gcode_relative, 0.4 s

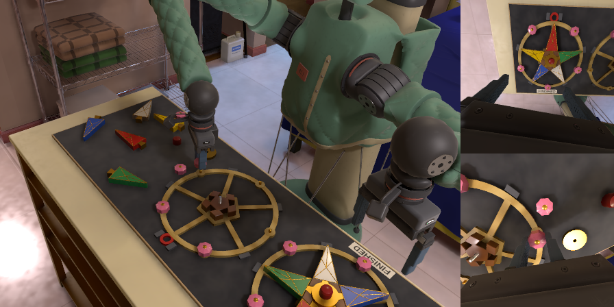R 637 140 64, 0 0 -100, -21 -98 0, 32. L 566 699 277, 0 0 -100, 0 -100 0, 110. Camera 1062 968 842, -42 -66 -63, -87 49 6

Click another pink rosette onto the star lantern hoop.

T1 G91 G1 X-1.2 Y1.8 Z-6.1 A-0.1 B0.0 C-0.4 S24.5
T2 G91 G1 X-0.5 Y0.2 Z0.2
